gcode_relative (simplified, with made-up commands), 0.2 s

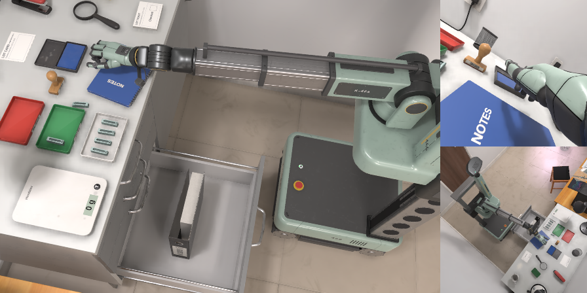R 979 66 926, 44 -9 -89, 87 -18 45, 0, tips 64 95 79, 23 80 105, 5 84 111, -14 78 106. Camera 527 836 2037, 3 -45 -89, -98 -19 6

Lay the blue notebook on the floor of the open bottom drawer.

G91 G1 X3.9 Y-0.6 Z-17.9
